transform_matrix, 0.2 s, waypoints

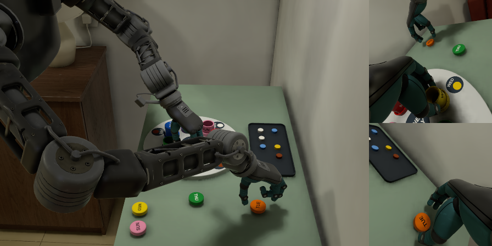R 620 -188 44, -1 -1 -100, 94 35 -1, 59, tips 15 10 124, 24 85 126, 6 84 126, -10 40 66. L 428 -11 52, 0 -1 -100, -87 50 -1, 31, tips 14 -21 124, 24 -67 125, 6 -66 126, -11 -43 56. Base. Camera 493 -952 799, -6 82 -57, 100 7 -1
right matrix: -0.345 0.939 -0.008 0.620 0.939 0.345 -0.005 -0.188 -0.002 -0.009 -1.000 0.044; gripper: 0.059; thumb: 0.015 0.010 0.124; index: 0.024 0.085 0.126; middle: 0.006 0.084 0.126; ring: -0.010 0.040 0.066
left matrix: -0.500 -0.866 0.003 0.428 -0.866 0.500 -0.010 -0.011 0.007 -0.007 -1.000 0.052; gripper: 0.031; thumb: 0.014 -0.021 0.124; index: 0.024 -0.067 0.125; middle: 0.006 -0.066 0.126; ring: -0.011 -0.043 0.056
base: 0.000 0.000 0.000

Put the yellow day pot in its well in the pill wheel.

right middle: 0.006 0.085 0.126; ring: -0.010 0.040 0.065
left matrix: -0.499 -0.867 0.004 0.428 -0.867 0.499 -0.009 -0.011 0.006 -0.008 -1.000 0.049; gripper: 0.016; thumb: 0.015 -0.036 0.121; index: 0.023 -0.059 0.123; middle: 0.006 -0.059 0.124
